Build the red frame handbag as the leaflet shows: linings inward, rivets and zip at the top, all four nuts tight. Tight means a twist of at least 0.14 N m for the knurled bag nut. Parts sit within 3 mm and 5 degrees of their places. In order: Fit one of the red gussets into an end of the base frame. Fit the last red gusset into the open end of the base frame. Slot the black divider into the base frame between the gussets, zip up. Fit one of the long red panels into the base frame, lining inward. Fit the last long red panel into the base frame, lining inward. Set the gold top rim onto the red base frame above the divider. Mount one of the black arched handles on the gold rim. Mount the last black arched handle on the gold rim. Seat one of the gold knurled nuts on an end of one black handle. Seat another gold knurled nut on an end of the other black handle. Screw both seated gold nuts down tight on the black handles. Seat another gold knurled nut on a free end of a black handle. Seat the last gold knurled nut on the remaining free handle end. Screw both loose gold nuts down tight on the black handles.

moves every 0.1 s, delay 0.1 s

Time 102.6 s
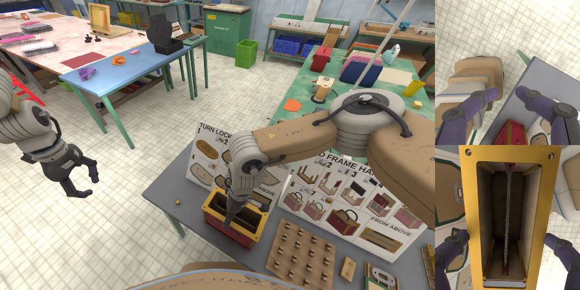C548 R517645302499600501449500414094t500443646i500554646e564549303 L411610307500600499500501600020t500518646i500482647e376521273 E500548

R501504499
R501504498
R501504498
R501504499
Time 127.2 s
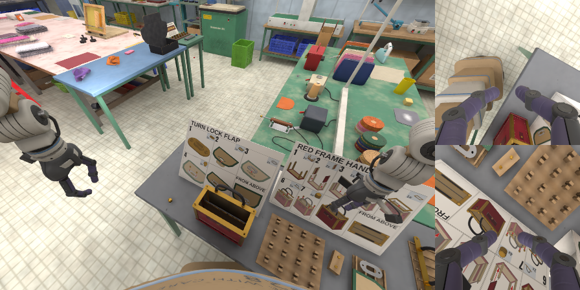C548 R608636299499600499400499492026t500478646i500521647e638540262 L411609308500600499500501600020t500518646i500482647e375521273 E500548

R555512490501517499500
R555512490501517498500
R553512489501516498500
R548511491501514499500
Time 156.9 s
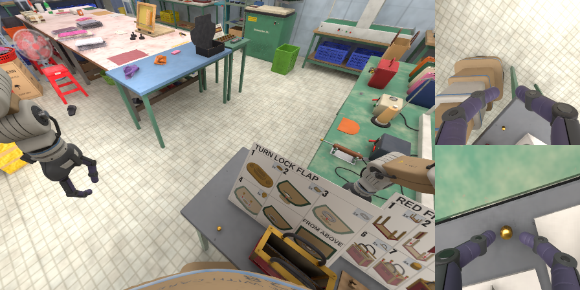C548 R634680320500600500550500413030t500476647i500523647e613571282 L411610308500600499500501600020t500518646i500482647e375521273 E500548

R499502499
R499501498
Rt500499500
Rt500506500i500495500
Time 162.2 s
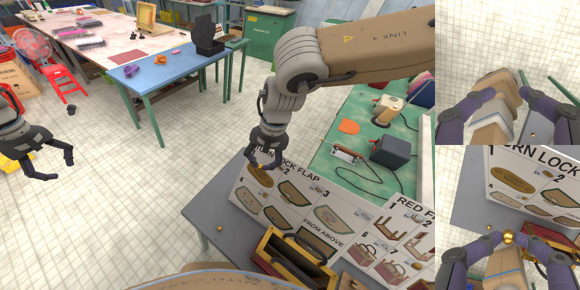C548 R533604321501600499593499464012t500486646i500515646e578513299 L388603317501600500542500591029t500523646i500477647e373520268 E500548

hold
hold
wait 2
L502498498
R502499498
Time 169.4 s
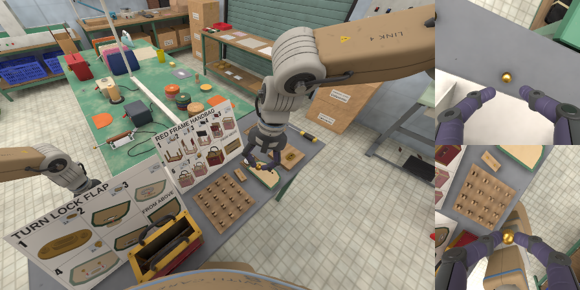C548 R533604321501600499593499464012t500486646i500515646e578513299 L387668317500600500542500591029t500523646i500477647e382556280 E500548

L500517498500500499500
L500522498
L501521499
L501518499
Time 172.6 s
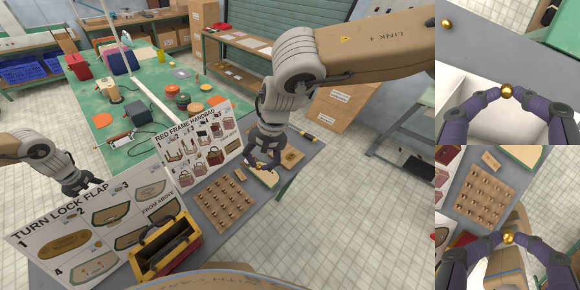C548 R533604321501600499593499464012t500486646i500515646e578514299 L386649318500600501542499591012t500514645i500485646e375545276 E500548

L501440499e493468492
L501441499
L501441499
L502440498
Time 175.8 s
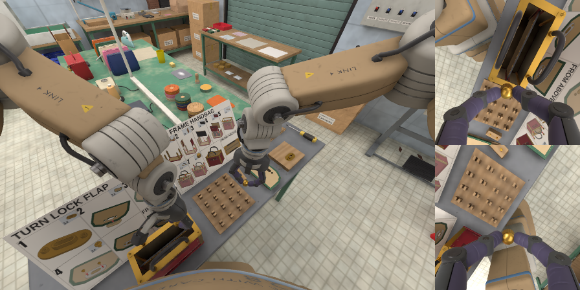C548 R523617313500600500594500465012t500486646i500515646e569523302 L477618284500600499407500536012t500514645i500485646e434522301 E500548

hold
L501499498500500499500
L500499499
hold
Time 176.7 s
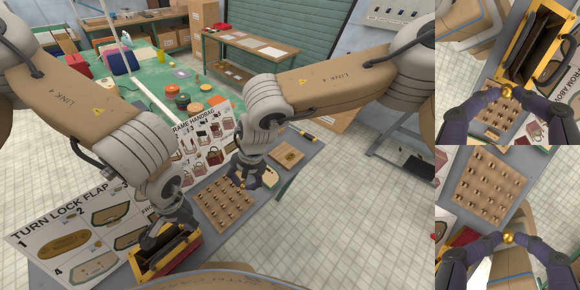C548 R522618312500600500594500465012t500486646i500515646e569524302 L478618283500600499406501535012t500514645i500485646e435522301 E500548

hold
L500499499
B500500503
B499501513
B497502528
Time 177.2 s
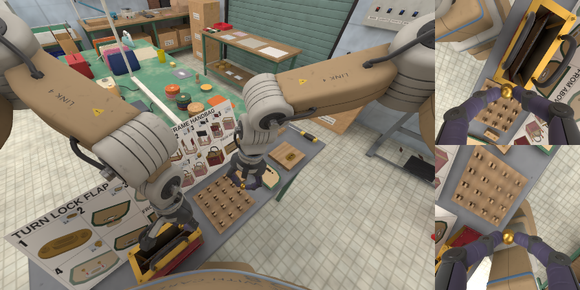C548 R522618312500600500594500465012t500486646i500515646e569524302 L478618283500600499406501535012t500514645i500485646e435522301 E500548

B495503543
B493503555
B492504566
B492504573
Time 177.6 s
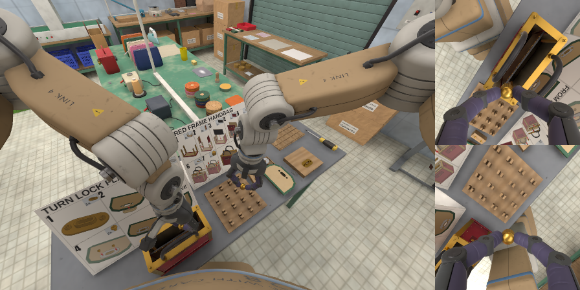C548 R522618312500600500594500465012t500486646i500515646e569524302 L478618283500600499406501535012t500514645i500485646e435522301 E500548

B492505576
B491505577
B492504572
B493504564
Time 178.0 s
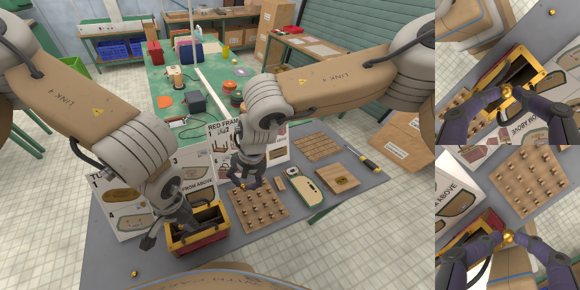C548 R522618312500600500594500465012t500486646i500515646e569524302 L478618283501600499406501535012t500514645i500485646e436522301 E500548

B494504555
B495503543
B497501528
B498501512
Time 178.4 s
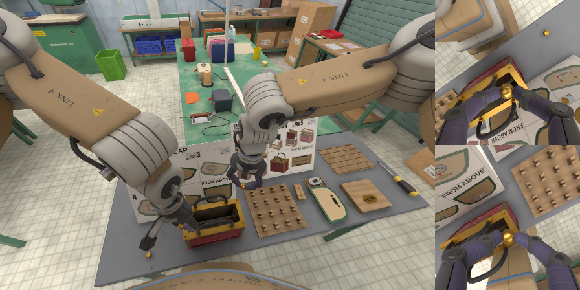C548 R522618312500600500594500465012t500486646i500515646e569524302 L478618284501600499406501535012t500514645i500485646e436522302 E500548

hold
hold
hold
hold
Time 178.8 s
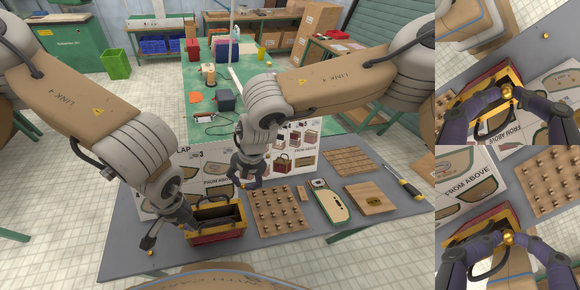C548 R522618312500600500594500465012t500486646i500515646e569524302 L478618284500600499406501535012t500514645i500485646e435522301 E500548

R500508499 L500508499
R499518499 L500518499501500500500
R499526499501500500500 L500526499502500501500
R499529500 L500529500
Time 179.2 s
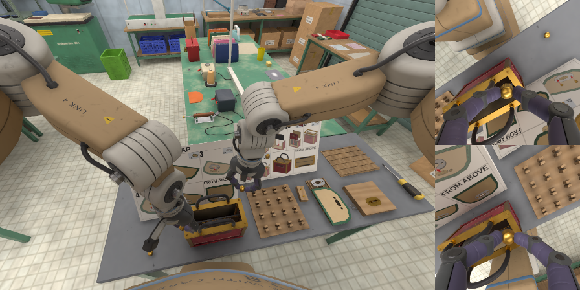C548 R522625312500600500594500465012t500486646i500515646e568528303 L478625284500600500406500535012t500514645i500485646e437528302 E500548

R500530499501499501500 L500529499
R500528499 L500528499
R500523499 L500523499
R500519499 L500518499
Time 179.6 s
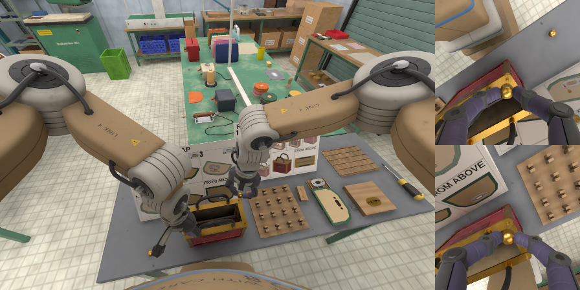C548 R522637313499600501594501466012t500486646i500515646e566537303 L478637284499600501406499535012t500514645i500485646e439538303 E500548

R500511498 L500510498
hold
hold
hold
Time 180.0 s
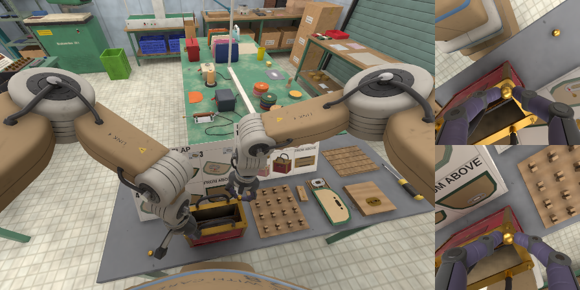C548 R522640313499600501594501466012t500486646i500515646e566539304 L478640284499600501406499535012t500514645i500485646e439540303 E500548

hold
hold
R499498499
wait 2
L500499499
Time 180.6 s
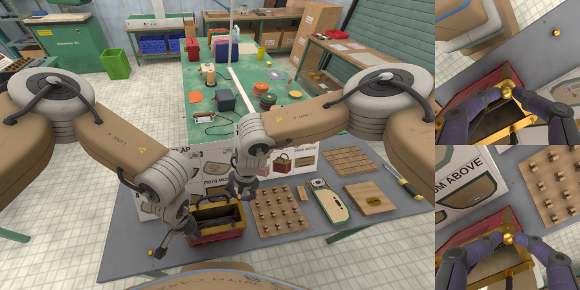C548 R521640313499600501594501466012t500486646i500515646e565539304 L478640284500600501406499535012t500514645i500485646e439540303 E500548

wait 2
R500502499 L500502500
R500505500500500499500 L500506501
R500505500
hold
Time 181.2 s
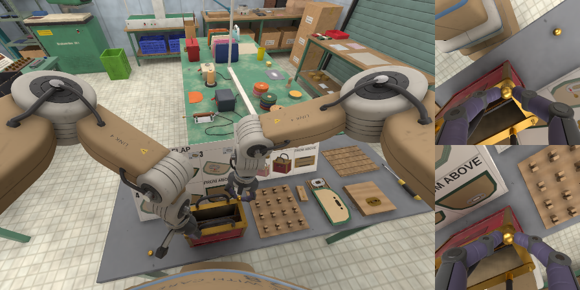C548 R521642313500600501594500466012t500486646i500515646e564540303 L478642284499600501406499535012t500514645i500485646e439542303 E500548

hold
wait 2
R501500498 L500501498500500499500
R501503498 L500504498
R501504499 L499505498
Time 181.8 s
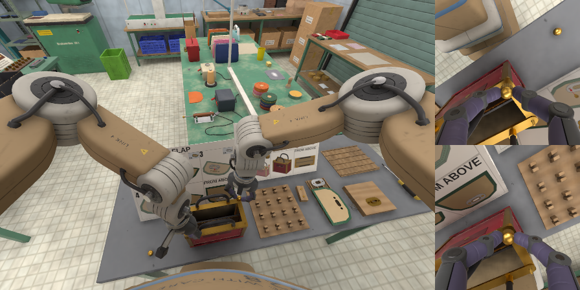C548 R522642313500600501594500466012t500486646i500515646e564541303 L478642284500600501406500535012t500514645i500485646e439543303 E500548

R500504499 L500505499
hold
hold
hold
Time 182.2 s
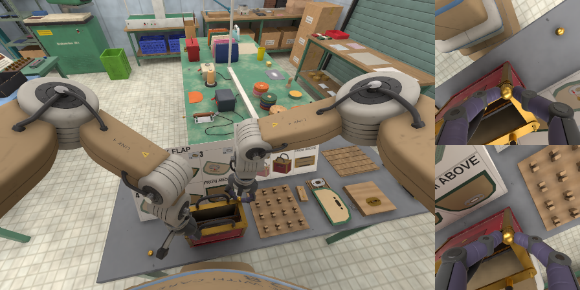C548 R522644313500600501594500466012t500486646i500515646e564542303 L478644284500600501406500535012t500513645i500485646e439544303 E500548

R500499499500523501500 L500500498500523500500e502495500
R500499499500547501500 L500500498500546500500
R500499498500559501500 L500500498500558501500
R500499498500559500500 L500500498500560501500e507490499
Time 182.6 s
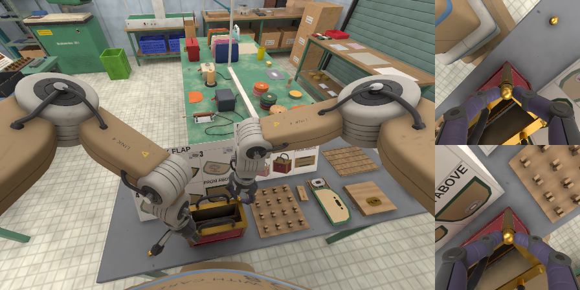C548 R522644313499600501572501431012t500486646i500515646e566545303 L478644284501600501427500569012t500513645i500485646e440541303 E500548

R500499498500558500500 L500500498500559501500
R500499498500559500500 L499499498500560501500
R500499498500559500500e503511498 L499500498500559500500
R499499499500559501500e498503500 L499500498500560500500e501498499
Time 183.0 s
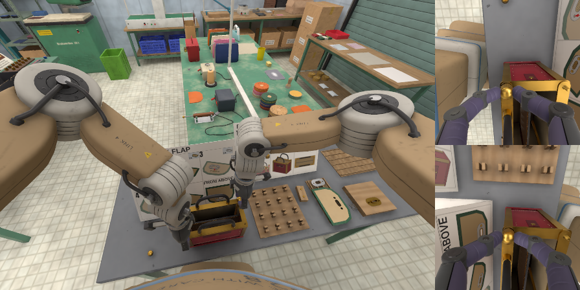C548 R522644313500600501498501400012t500486646i500515646e568551303 L478644284500600501502499600012t500514645i500485646e443538303 E500548

R499499499500559501500e499501500 L499499499500559500500
R499498499500554500500e497499500 L499500499500554501500
R499499499500535500500 L499500499501536500500
R499499499500514500500
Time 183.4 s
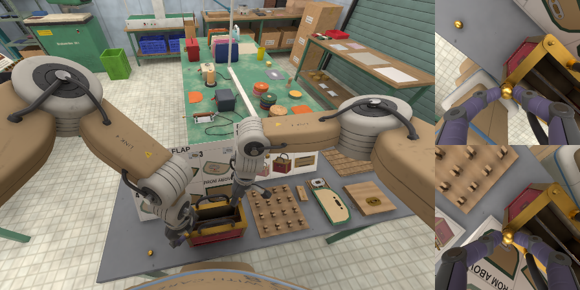C548 R522644313501600501427501431012t500486646i500515646e567551303 L478644284500600500572500569011t500514645i500485646e445536302 E500548

L499499499500502500500
hold
hold
R499496499t500509497i500486495 L499497499t500491497i500514495
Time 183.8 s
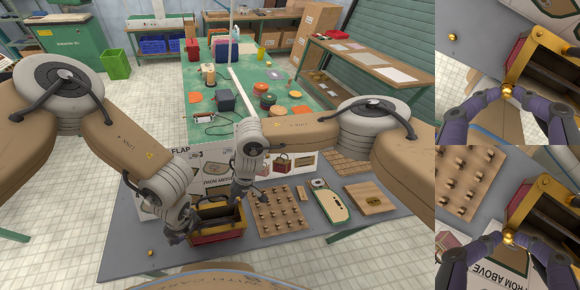C548 R522644313501600501424501435012t500486646i500515646e567551303 L478644284500600501576500565012t500514645i500485646e445536302 E500548

R499494499t500503499i500495499 L499495499t500497499i500505499
Rt500499500i500501500 Lt500501500i500499500
R500496498500496500500t500497500i500503500 L500497499500496500500t500503500i500497500
R500497498500477500500t500497499i500503499 L500498498500477500500i500497499
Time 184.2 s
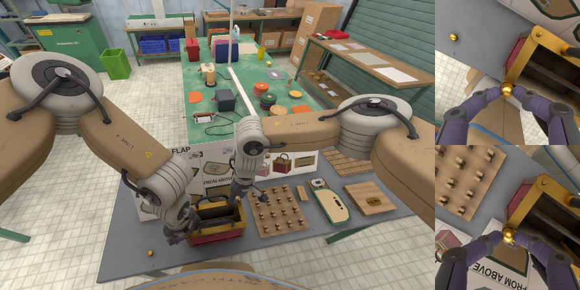C548 R522643313500600501424501435015t500485646i500516646e568550303 L478644284500600501575500566015t500515646i500484646e445535302 E500548

R500498499500456500500 L500498498500456500500
R500499499500445499500t500497500i500501500e493485501 L500499499501445500500t500502500i500499500
R500499499500442499500i500501500 L500499500501442500500t500502500
R500498499500441499500i500501501 L500499499500441500500t500502500i500499501
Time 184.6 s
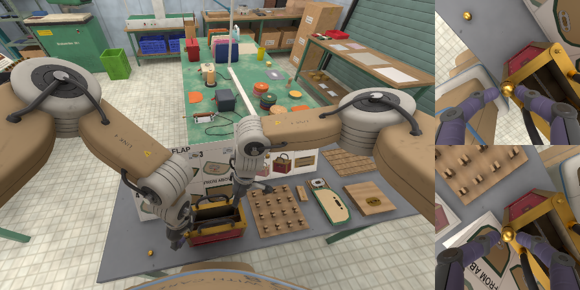C548 R521643313500600501476501403021t500481646i500518646e566545303 L478643284499600501524499597020t500518646i500481646e442539303 E500548

R500498498500441500500t500499500 L500499498500442499500t500502500
R501499498500442500500t500499500 L500499498500442500500
R501499499500442499500i500501500 L500499499500442500500e495508500
R500499499500442499500 L500499499501443500500
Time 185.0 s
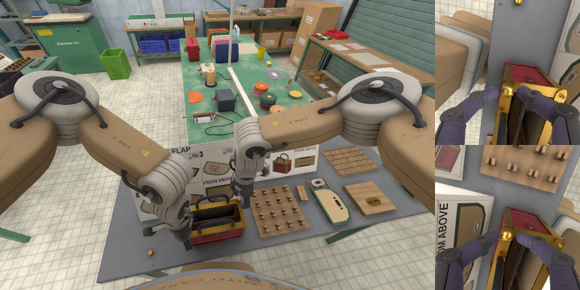C548 R522643313500600501556501417023t500480646i500520647e564540303 L478643284500600500444500583023t500520646i500480647e439543303 E500548

R500498499500446499500 L500499499501446500500
R501498498500465500500 L500499499500465500500
L500499499500486500500
R501499499500498500500
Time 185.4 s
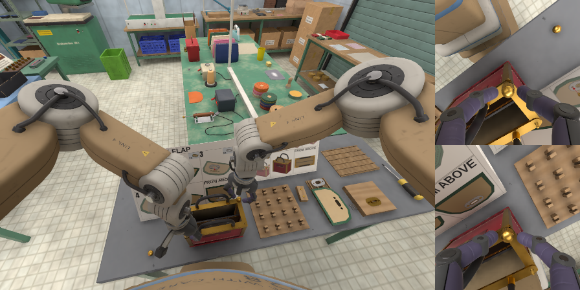C548 R522643313500600501594500465024t500480646i500520646e562537303 L478643284499600500406499535023t500520646i500480647e438545303 E500548

hold
R500499499
hold
hold
R500500499499500500500t500505500i500495500 L500498499t500495500i500505500
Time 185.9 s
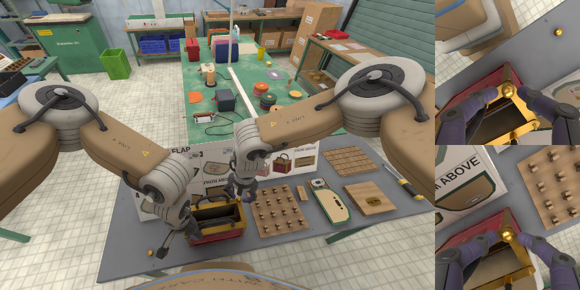C548 R522643313501600501594500466024t500480646i500520646e561537303 L478643284499600500406499535023t500520646i500480647e438545303 E500548

R500501499499500501500 L499498499500500499500
Rt500505500 Li500505500
Rt500505500i500495500 Lt500495500i500505500
Rt500499500i500495500 Lt500496499i500506498
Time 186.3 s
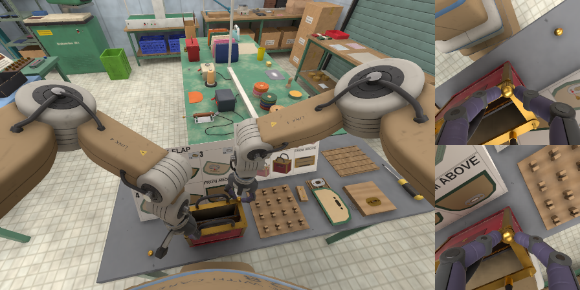C548 R522643313500600500594500466015t500484646i500516647e562537303 L478643284500600500406500535014t500516646i500485647e437545303 E500548

R500498498500504500500t500509497i500487495 L500499499500504500500t500487494i500520491
R500499498500523500500t500518491i500474486e501503501 L500499499500523500500t500479489i500532482
R500499499500544500500t500526486i500465478 L500499499500544500500t500476487i500535479
R500499499500556500500i500466480 L500499499500556500500e505489500
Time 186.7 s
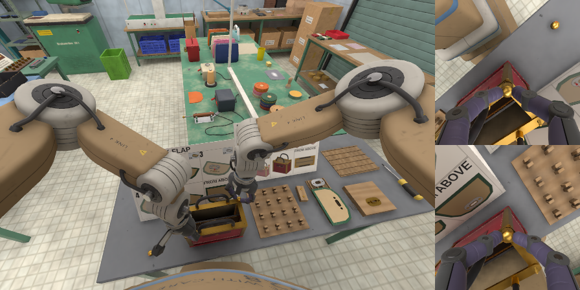C548 R521643313500600500579500438009t500487645i500513645e563539303 L478643284500600500422500562009t500513645i500488646e438544303 E500548

R500500499500558500500t500524487 L500500499500557500500
R500500499500559500500 L500500499500558500500
R500500499500558500500 L500500499500558500500
R500500499500560500500 L500500499500560500500e508490499
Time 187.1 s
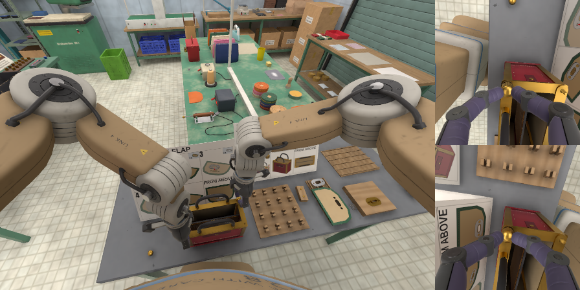C548 R521643313500600500507500400009t500487645i500513645e566545304 L478643284500600500493500600008t500513645i500488645e440540303 E500548

R500500499500558500500 L500500499500558500500
R500500499500559500500 L500500499500558500500
R500500499500555500500e502510499 L500500499500554500500
R500500499500536500500 L500500499501536500500
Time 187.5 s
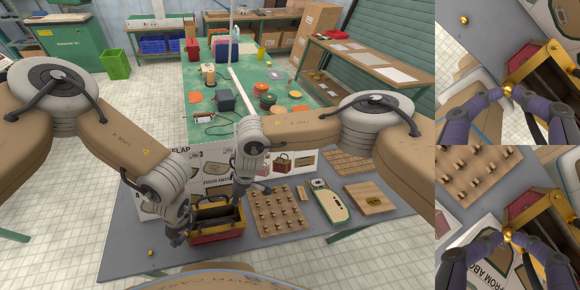C548 R521643313500600500433500426009t500487645i500512645e568550303 L478643284500600499567501574008t500513645i500488645e443536303 E500548

R500500499500515500500 L500500499501515500500
hold
hold
R500499499t500518492i500474487 L500499499t500483492i500526487
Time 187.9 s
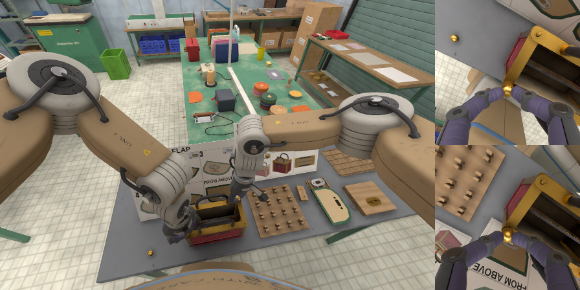C548 R521643313500600500424500436009t500487645i500512645e568550303 L478643284500600500576500564008t500512645i500488645e444535303 E500548

Rt500506498i500491497 Lt500494498i500509497
R500498499t500499500i500501500 Lt500502500i500499500
R500499499500496500500t500497500i500503500 L500500499500495500500t500504500i500497500
R500499499500477500500t500497499i500503499 L500500499500476500500t500505500i500496500
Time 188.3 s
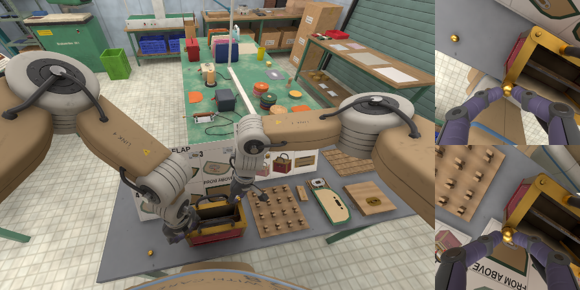C548 R521643313500600500424500435013t500485646i500515646e568550303 L478642284500600500576500565011t500514645i500486646e444535303 E500548

R500499498500455500500 L500499499500455500500t500503500
R500498498500443500500 L500499499500444500500t500501500e492509502
R500498498500442500500t500499500i500501500 L500499498500442500500i500498500
R500498499501442500500 L500499499500441500500t500502501i500498500e493508501
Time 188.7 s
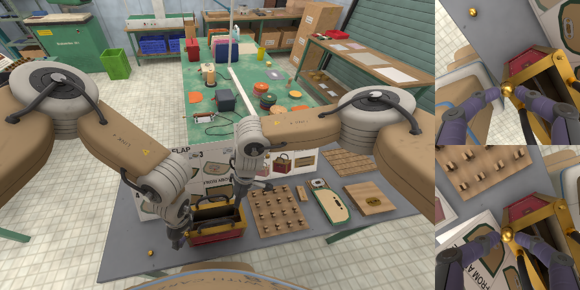C548 R521644313500600500487500401017t500483645i500517645e566547303 L478644284500600499513501599018t500517645i500483646e441540303 E500548

R501500499501442500500t500498501i500502501 L500500499500442500500i500498500
R501499499500442500500t500498501i500502501 L500498499501442500500t500503501
R500498499500441500500t500498501i500502501 L500498498500441500500i500499501e494508500
R500498499500441500500i500502501 L500499498500441500500
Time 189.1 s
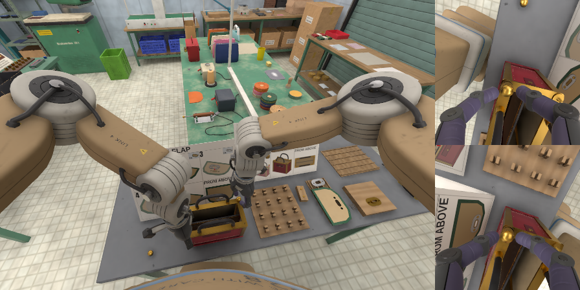C548 R521643313500600500564500423021t500481646i500518646e564541303 L478643284500600500436500577022t500520646i500481646e438542303 E500548

R500498499500445500500 L500499499500445500500
R501499499500464500500t500499500 L500499499500464500500
L500499499
L500499499500498500500
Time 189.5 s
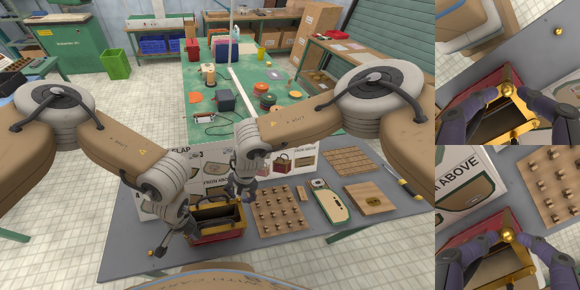C548 R522643313500600500594500465023t500480646i500520647e562538303 L478643284501600500406501535023t500520646i500480647e437545303 E500548

R500498498500500500500
Rt500504500i500495500 Lt500496500i500506499
R500499498 L500500498
R501500498t500504500i500495500e499499500 L500501498501500501500t500496500i500505500
Rt500504500i500495500e499499500 Lt500496500i500501500
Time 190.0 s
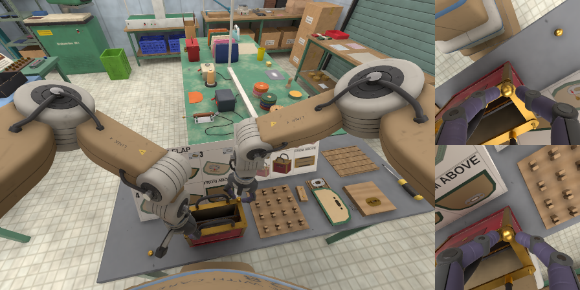C548 R522643313500600500594500466016t500483646i500516647e562537303 L478643284500600500406501534016t500517646i500485646e437546303 E500548

Rt500502500i500495500 Lt500496500i500499500
Rt500501500i500499500 Lt500496498i500508497
R500499499501504500500t500510496i500485493 L501499499500504500500t500487494i500523490
R500499499501523500500t500519491i500472485 L501499499500523500500t500479489i500534481e502495500
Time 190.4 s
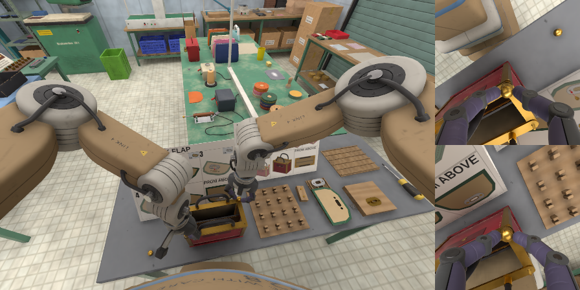C548 R522643313500600500594500465014t500484646i500514647e562537303 L478643284500600500406500535013t500514646i500485646e438545303 E500548

R500499499500544500500t500525487i500464478 L500499499500544500500t500477488i500535479
R500500499500555500500i500466479 L500500499500556500500t500477488
R500500499500558500500 L500500499500558500500i500533481e504491500
R500500499500560500500i500467480 L500500499500559500500
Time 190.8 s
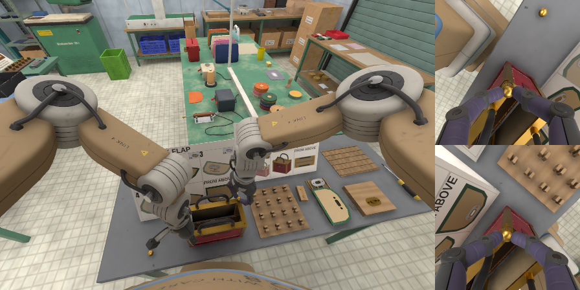C548 R521643313500600500557500418008t500486645i500511646e564542304 L478643284500600500443500582009t500513645i500488645e439542303 E500548

R501500499500559500500 L500500499500559500500
R501502499500558500500t500518491i500472484 L500500499500558500500e505492500
R501502499500558500500t500513494i500477488 L500500499500558500500
R501502499500560500500t500509497i500483493 L500500499500559500500
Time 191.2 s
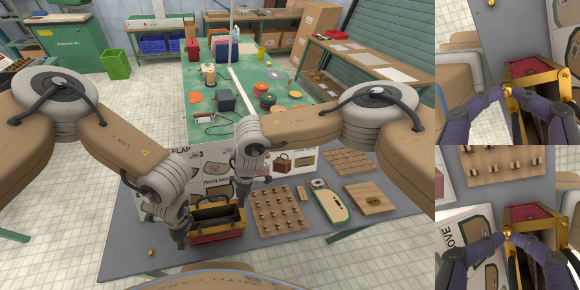C548 R521643313500600500478500403004t500489644i500510645e567548304 L478644284500600500523500597008t500513645i500488645e442539303 E500548

R502502499500556500500t500505499i500489496e502512499 L500500499500555500500e506491498
R502502498500536500500t500501500i500495498 L500500499500536500500
L500500499500515500500
hold
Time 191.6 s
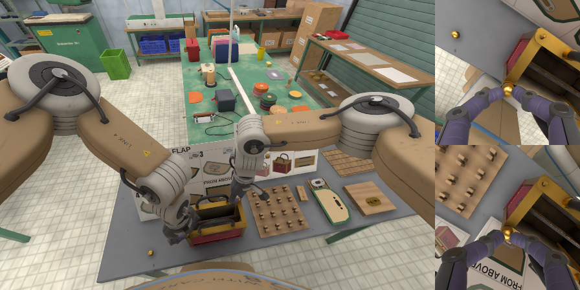C548 R521642313500600501424500435006t500488645i500511645e568550303 L478643284500600500576500565008t500513645i500488645e444535303 E500548

R501502498499500499500i500494499
hold
hold
Rt500501500i500496499 L501499499t500483491i500525487
